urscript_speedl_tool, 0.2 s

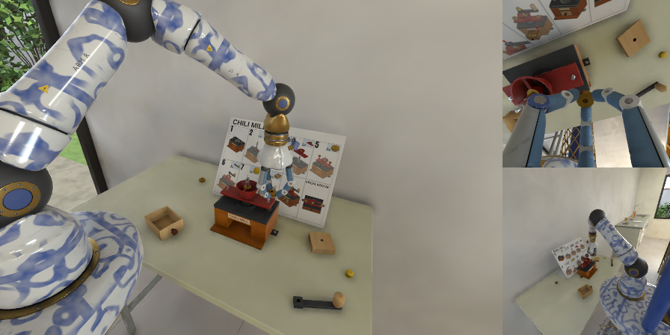R 70 356 530, 1 100 0, 27 -1 -96, 20, tips 0 -20 145, 15 9 145, -15 8 145. Base. Camera 530, 2 47 88, 100 -3 0

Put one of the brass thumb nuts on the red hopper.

speedl(in_tool([0.015, -0.105, -0.018, 0.00, -0.01, -0.45]), a=5)
rq_move(244)
set_thumb([0.000, 0.000, 0.000])
set_index([0.000, 0.000, 0.000])
set_middle([0.000, 0.000, 0.000])
set_base([0.000, 0.000, 0.00])
